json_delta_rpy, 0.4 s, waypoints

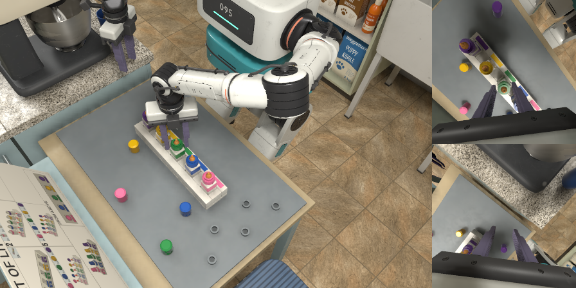R 360 -218 177, 0 0 -100, -87 -50 0, 48. L 411 91 113, 0 0 -100, -85 53 0, 44. Base. Camera 745 640 1019, -38 -43 -82, -76 66 1

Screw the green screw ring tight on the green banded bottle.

{"right": {"position": {"x": 0.2, "y": -0.1, "z": 0.1}}, "left": {"position": {"x": 0.1, "y": 0.1, "z": -0.2}, "rotation": {"roll": 0.0, "pitch": 0.0, "yaw": -0.4}, "grip": 0.00}, "base": {"forward": -0.2, "left": -0.1, "turn_left": 0.0}}
